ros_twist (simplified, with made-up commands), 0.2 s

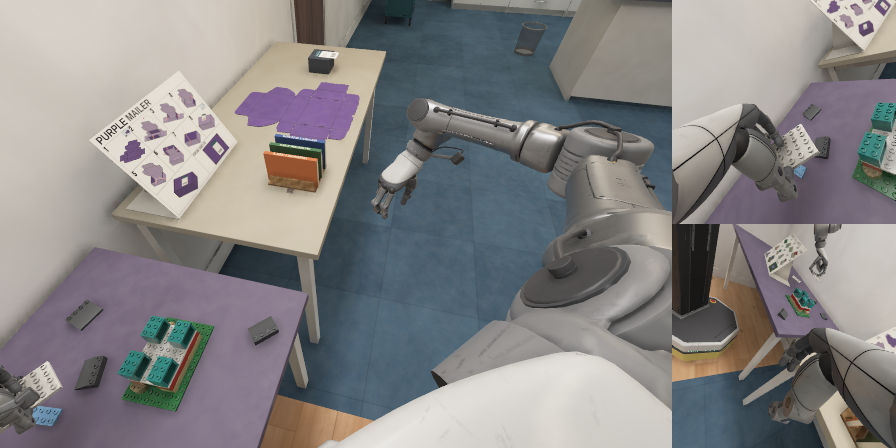R 541 -498 164, 0 0 -100, 0 100 0, 57, tips 13 14 134, 25 87 136, 7 88 135, -11 43 71. L 502 323 191, 9 3 -100, -96 -26 -10, 20, tips 16 -26 122, 17 -77 124, 7 -48 68, -11 -47 60. Base. Camera 121 -43 778, 55 -36 -75, -54 -84 0

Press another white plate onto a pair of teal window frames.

right_twist: {linear: {x: 0.000, y: -0.002, z: -0.001}, angular: {x: 0.00, y: 0.00, z: 0.00}}
right_gripper: {position: 0.057}
right_thumb: {thumb_x: 0.000, thumb_y: 0.000, thumb_z: 0.000}
right_index: {index_x: 0.000, index_y: 0.000, index_z: 0.000}
right_middle: {middle_x: 0.000, middle_y: 0.000, middle_z: 0.000}
right_ring: {ring_x: 0.000, ring_y: 0.000, ring_z: 0.000}
left_twist: {linear: {x: 0.064, y: -0.222, z: 0.041}, angular: {x: 0.02, y: -0.01, z: -0.71}}
left_gripper: {position: 0.005}
left_thumb: {thumb_x: 0.000, thumb_y: 0.000, thumb_z: 0.000}
left_index: {index_x: 0.000, index_y: 0.000, index_z: 0.000}
left_middle: {middle_x: 0.000, middle_y: 0.000, middle_z: 0.000}
left_ring: {ring_x: 0.000, ring_y: 0.000, ring_z: 0.000}
cmd_vel: {linear: {x: 0.000, y: 0.000}, angular: {z: 0.00}}
